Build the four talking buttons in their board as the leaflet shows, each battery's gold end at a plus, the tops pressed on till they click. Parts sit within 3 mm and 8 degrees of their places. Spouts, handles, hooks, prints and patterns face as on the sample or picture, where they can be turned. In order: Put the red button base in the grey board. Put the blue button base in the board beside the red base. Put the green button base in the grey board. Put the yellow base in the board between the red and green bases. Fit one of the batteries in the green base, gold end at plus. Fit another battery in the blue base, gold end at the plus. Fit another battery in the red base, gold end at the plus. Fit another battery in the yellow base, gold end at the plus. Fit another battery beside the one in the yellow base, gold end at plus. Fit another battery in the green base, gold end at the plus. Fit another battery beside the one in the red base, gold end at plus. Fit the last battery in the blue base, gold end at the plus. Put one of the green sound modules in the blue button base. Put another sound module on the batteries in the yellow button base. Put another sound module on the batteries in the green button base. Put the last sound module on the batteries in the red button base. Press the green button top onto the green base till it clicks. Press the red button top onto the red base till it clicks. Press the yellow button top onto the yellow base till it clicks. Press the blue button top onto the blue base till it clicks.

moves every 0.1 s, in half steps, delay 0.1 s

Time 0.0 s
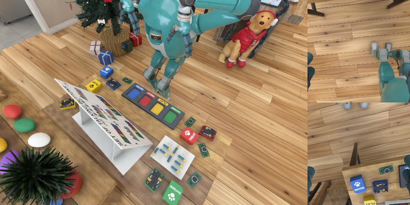C555 R468617464500600500568500427126t500425646i512574647m488574647e421573519 L538621423500600501431499573126t500575645i512426647m488426647e611575432

hold
R500492500e496510491 L500494500e501502491
R501476502498500501500e493520479 L503478501e502502480
R503458501e496516476 L503460501499500503500e504494472
R503446501498500501500e503502477 L501448502e500484470
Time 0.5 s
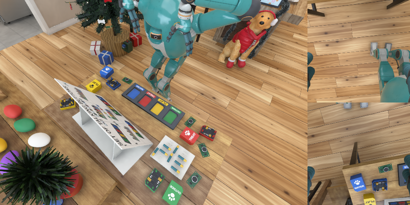C555 R468612464500600499568499427126t500425646i512574647m488574647e420576516 L539616423499600500431499573126t500575645i512426647m488426647e611574429

R501446502e508492484 L501446502e496480469
R500458500e509488490 L500456500500500500500e495482472
R499466498e510490492 L500464500e493488468
R497478497502500499500e508496494 L499478498502498499500e490498461
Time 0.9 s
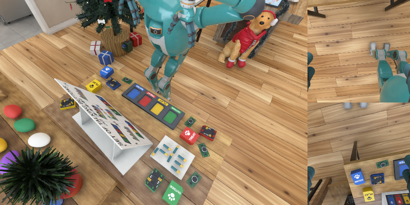C555 R469601464499600499568499427126t500425646i512574647m488574647e422573514 L539606423499600500431499573126t500575645i512426647m488426647e610571423

R497496497e504512494 L497496497e487510464
R497508497502500499500 L497506497501500497500e490512480
hold
hold
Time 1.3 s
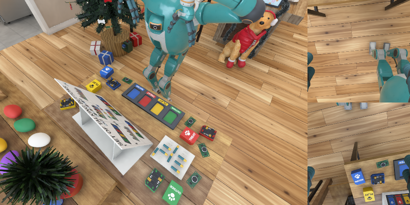C555 R468602464500600500568500427126t500425646i512574647m488574647e422576513 L538606423500600501431499572126t500575645i512426647m488426647e608572418

hold
hold
L500500500 B502502501
B505506502
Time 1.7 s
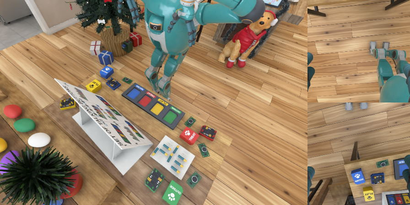C555 R468601464500600500568500427126t500425646i512574647m488574647e422575512 L538605423500600500431500572126t500575645i512426647m488426647e609572418

B508511503
B511515505
B515519506
B518523507
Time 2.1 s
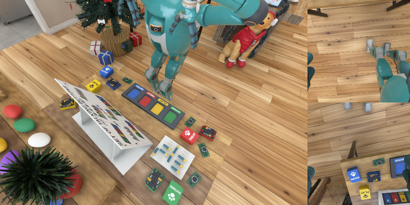C555 R470601455500600500569500428126t500425646i512574647m488574647e423575503 L541605415500600500430500571126t500575645i512426647m488426647e611572411

B520526508
B522529510
B525532510
B527535511
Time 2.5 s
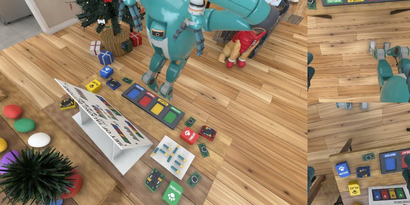C555 R474601435500600500572500430126t500425646i512574647m488574647e426575484 L547605397500600500428500569126t500575645i512426647m488426647e616572397

B528536511
R501500497 B528537512
B529538512
B529538512
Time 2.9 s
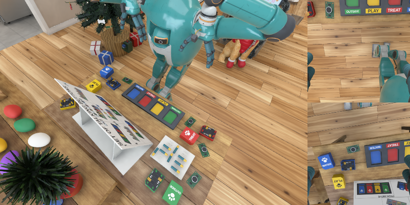C555 R480601415500600500574500433126t500425646i512574647m488574647e430575460 L553605380500600500426500567126t500575645i512426647m488426647e623572380

B528538512
B528537512
B527536512
B526534511
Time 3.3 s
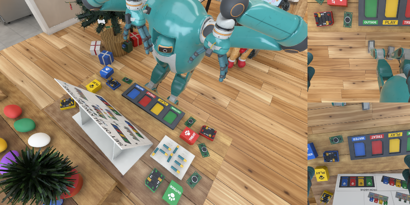C555 R486601393500600500576500435126t500425646i512574647m488574647e435575436 L561605360500600501423500564126t500575645i512426647m488426647e631572363

B524531510
B522528509
B520525508
B517522507
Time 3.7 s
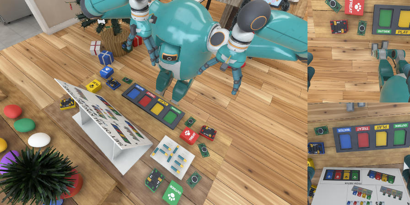C555 R492601376500600500578500438126t500425646i512574647m488574647e440575418 L567605345500600501422500562126t500575645i512426647m488426647e637572350

B514518506
B511514504
B507510503
B504505502
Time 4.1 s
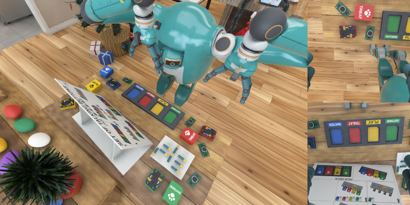C555 R495601367500600500579500439126t500425646i512574647m488574647e442575408 L571605337500600501421500561126t500575645i512426647m488426647e641572344

hold
hold
hold
hold
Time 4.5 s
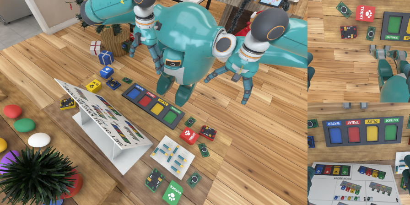C555 R495601367500600500579500439126t500425646i512574647m488574647e442575408 L571605337500600500421500561126t500575645i512426647m488426647e641572343

hold
hold
L500502500
L499506498
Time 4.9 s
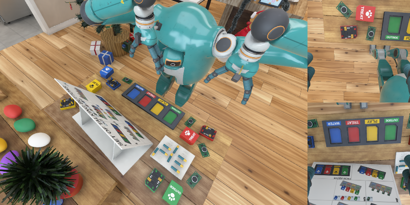C555 R495601367500600500579500439126t500425646i512574647m488574647e442575408 L571606337500600501420500561126t500575645i512426647m488426647e641571344

L498512496499498498500e501504497
L499518492e500506496
L500522489497498499500e503500501
L501524491497498499500e504498505
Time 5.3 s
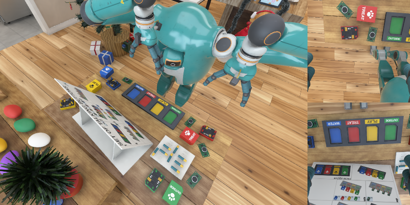C555 R495601367500600500579500439126t500425646i512574647m488574647e442575408 L571609336501600500420501560126t500575645i512426647m488426647e642572344

L502528490497496499500e505498507
L504534490e506498508
L505532491497498499500e508498510
L506534493499498498500e508500510
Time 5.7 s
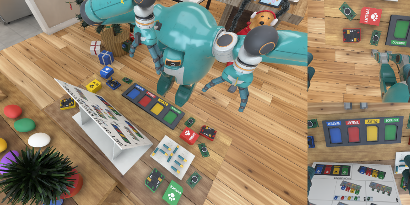C555 R495601367500600500579500439126t500425646i512574647m488574647e442575408 L572616334502600499419502558126t500575645i512426647m488426647e643571346

L506534493500496500500e508502510
L505534496e510504509
L506530498e509504507
L506530500501500502500e510504509
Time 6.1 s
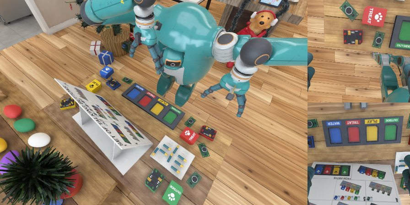C555 R495601367500600500579500439126t500425646i512574647m488574647e442575408 L573624333502600499418502557126t500575645i512426647m488426647e645572347

L504526500e510504509
L503522503501500502500e507506506
L501514502501500502500
L501508502
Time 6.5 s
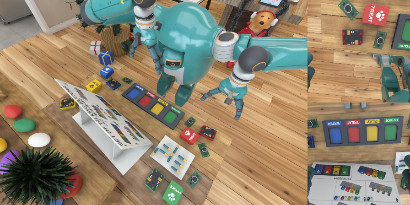C555 R495601367500600500579500439126t500425646i512574647m488574647e442575408 L573628333500600500418500557126t500575645i512426647m488426647e646573349

L503506501
hold
L500500500
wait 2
R485500511500488500500t500508500i500492500m500492500e485490517 L508510488500498500500t500492500i500509500m500509500
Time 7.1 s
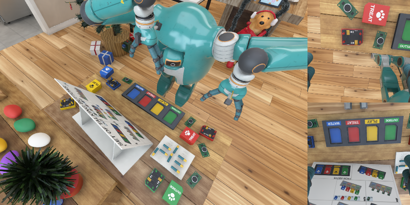C555 R495601367500600500579500439126t500425646i512574647m488574647e442575408 L574628333500600500417500556126t500575645i512426647m488426647e647573349

R465502525500472500500t500512500i500488500m500488500e466484538 L515526474500496500500t500488500i500512500m500512500
R435508547500448500500t500511500i500489500m500489500e441482570 L518548471500494500500t500489500i500511500m500511500
R408520565500426500500t500501500i500499500m500499500e422482604 L515572474t500491500i500511500m500511500
R395538575500416500500t500512502i500491502m500491502e419482632 L509600485500498500500t500493500i500509500m500509500
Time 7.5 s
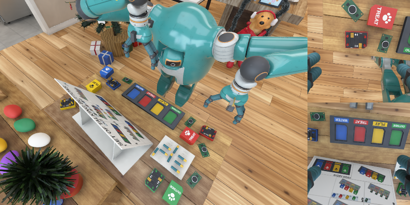C555 R485602374500600500593500464108t500437646i512562647m488562647e430571423 L576636328500600500416500554107t500563646i512439647m488439647e648573351

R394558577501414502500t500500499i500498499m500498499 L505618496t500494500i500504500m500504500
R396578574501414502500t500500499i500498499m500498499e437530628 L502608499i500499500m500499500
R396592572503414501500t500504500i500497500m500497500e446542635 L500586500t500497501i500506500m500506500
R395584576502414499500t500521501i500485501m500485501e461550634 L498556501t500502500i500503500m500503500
